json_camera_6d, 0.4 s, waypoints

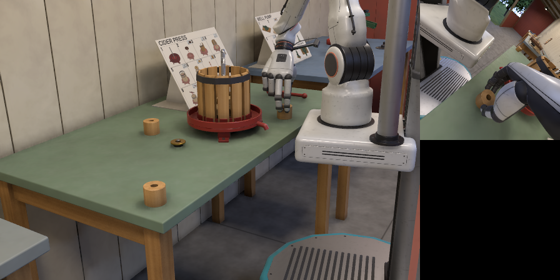R 270 -127 1760, 3 94 33, -31 32 -89, 46, tips 22 32 176, 34 99 178, 9 100 178, -14 57 87, -30 57 79. Base. Camera 1302, -3 -94 -34
{"arm": {"position": [0.270, -0.127, 1.760], "rotation": [0.950, 0.074, -0.305, -0.312, 0.324, -0.893], "gripper": 0.046, "thumb": [0.022, 0.032, 0.176], "index": [0.034, 0.099, 0.178], "middle": [0.009, 0.100, 0.178], "ring": [-0.014, 0.057, 0.087], "little": [-0.030, 0.057, 0.079]}, "base": [0.000, 0.000, 0.000]}

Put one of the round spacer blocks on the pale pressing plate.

{"arm": {"position": [0.267, -0.142, 1.755], "rotation": [0.950, 0.074, -0.305, -0.312, 0.324, -0.893], "gripper": 0.031, "thumb": [0.022, 0.045, 0.174], "index": [0.033, 0.092, 0.176], "middle": [0.009, 0.094, 0.176], "ring": [-0.014, 0.058, 0.082], "little": [-0.030, 0.058, 0.074]}, "base": [0.000, 0.000, 0.000]}
